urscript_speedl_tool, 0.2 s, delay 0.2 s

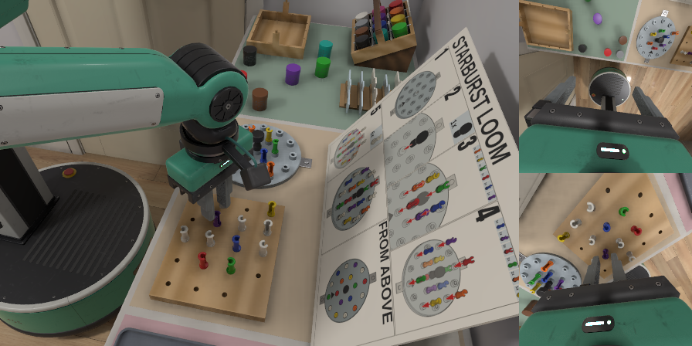R -47 441 341, 1 100 0, -66 1 -75, 22. L -45 183 738, 0 100 0, -22 0 -98, 110. Camera 1302, 3 73 68, 100 -4 0

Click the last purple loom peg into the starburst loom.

speedl(in_tool([0.001, 0.002, 0.061, 0.00, 0.00, 0.00]), a=5) # right
rq_move(204) # right
speedl(in_tool([0.000, 0.000, 0.000, 0.00, 0.00, 0.00]), a=5) # left
rq_move(0) # left
